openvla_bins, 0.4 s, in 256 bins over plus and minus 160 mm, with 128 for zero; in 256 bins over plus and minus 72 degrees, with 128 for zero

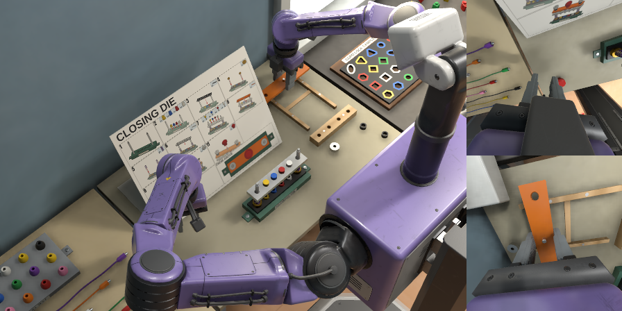R 144 -214 1928, 2 58 82, 70 58 -43, 37. L -106 157 1568, 3 58 81, 97 -21 12, 26. Base. Camera 1496, -2 -58 -81

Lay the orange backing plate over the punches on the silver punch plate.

159 163 58 128 128 128 74 128 128 128 128 128 128 71 128 128 128
